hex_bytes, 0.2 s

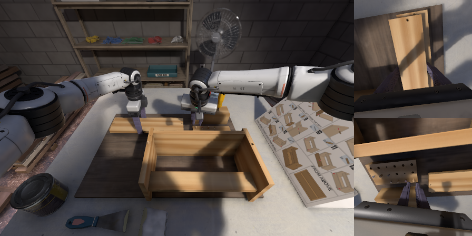R 93 439 446, 8 95 30, -97 0 26, 18. L -177 489 478, 0 100 0, 0 0 100, 90. Base. Head 0 43. Camera 529, 0 68 73, 100 0 0

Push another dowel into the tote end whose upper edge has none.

82B808881800800800DBB800800800800800800611800800800800800
